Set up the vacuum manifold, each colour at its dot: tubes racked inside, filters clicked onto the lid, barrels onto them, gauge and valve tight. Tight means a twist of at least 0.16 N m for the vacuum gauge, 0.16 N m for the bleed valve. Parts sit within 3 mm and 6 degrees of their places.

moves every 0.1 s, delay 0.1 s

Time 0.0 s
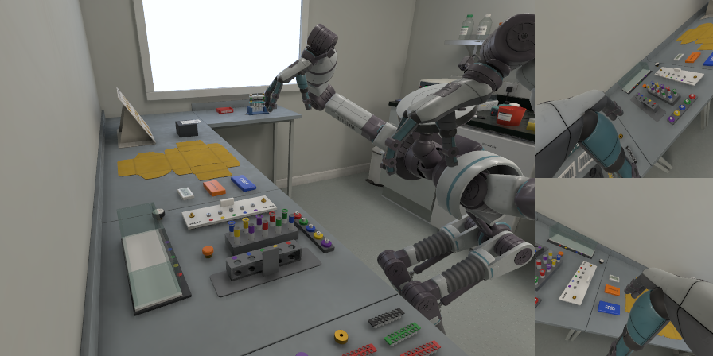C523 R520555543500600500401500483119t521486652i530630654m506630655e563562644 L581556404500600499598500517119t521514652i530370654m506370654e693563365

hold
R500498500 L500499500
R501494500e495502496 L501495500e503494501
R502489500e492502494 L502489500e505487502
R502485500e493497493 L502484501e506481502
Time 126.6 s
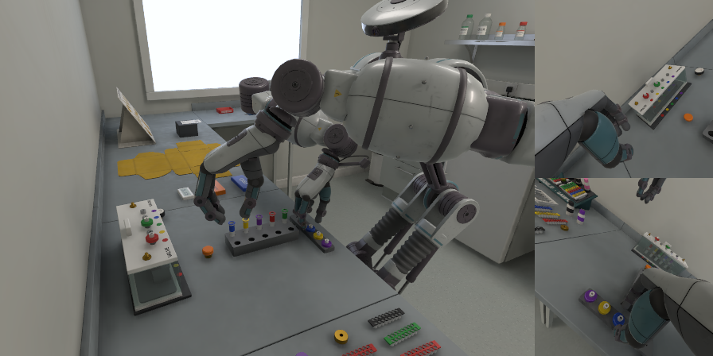C523 R533624456500600500417500444020t522530653i523586655m509554592e488549562 L486572381500600499599500517026t522465653i534419655m509419655e621533355

R500511500
hold
hold
hold
Rt500501500i500498500
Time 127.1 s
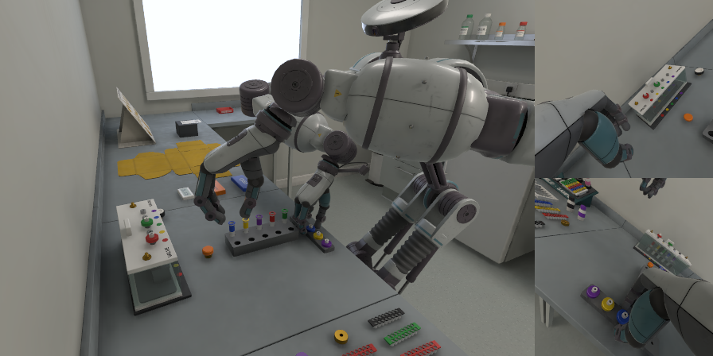C523 R533628456500600500417500444019t522530653i523585655m509554592e488552562 L486572381500600499599500517026t522465653i534419655m509419655e621533355

Rt500504500i501495500
hold
Rt500504500i500499500
R500500500t500502500i500496499
Rt500505499i500493498m500500498
R500498500m500500496
R500485500t500506499i501493499
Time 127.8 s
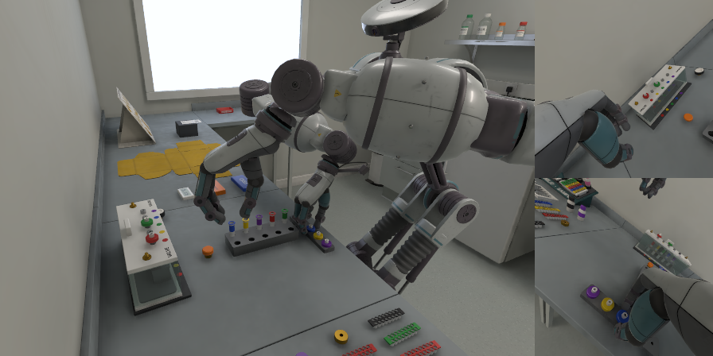C523 R533628456500600500417500444015t522533653i523583655m509554592e488552562 L486572381500600499599500517026t522465653i534419655m509419655e621533355

R498471500m500500496e499481501
R486464497500501500500t500505499i500495499m500500496e498476506
R472465493500502500500t500507499i501493499e498475510
R459475489500503500500t500508498i501492498m500500497e498482512
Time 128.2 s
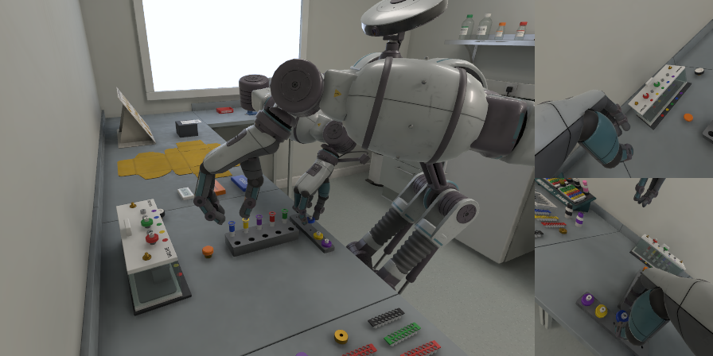C523 R531618455500600500417500445012t522535653i523579655m509554587e488545563 L486572381500600499599500517026t522465653i534419655m509419655e621533355

R452484487500503500500t501509498i501492498m500500497e499488511
R449490486500503500500t501511498i501490498m500500497e499493510
R448490486500503500500i502489497m500500497e500493506
R448491486500503501500t502512497m500501497e499495506
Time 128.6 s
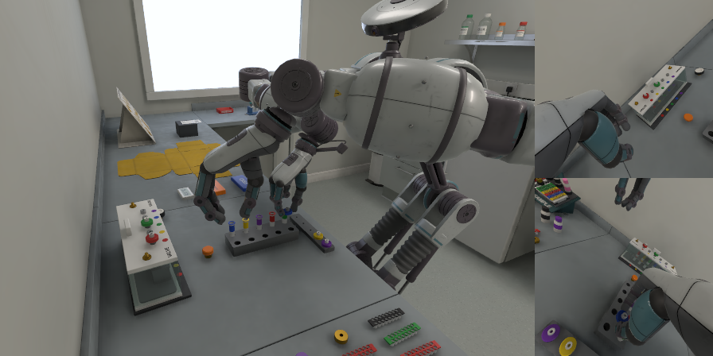C523 R512609450500600501415500448011t521536653i523579655m509554583e487539568 L486572381500600499599500517026t522465653i534419655m509419655e621533355

R449490486499503501500e500495502
R449490487499504501500e500496500
R448489487499504501500t501511497m500501498e500495498
R448490486500503500500e501497493
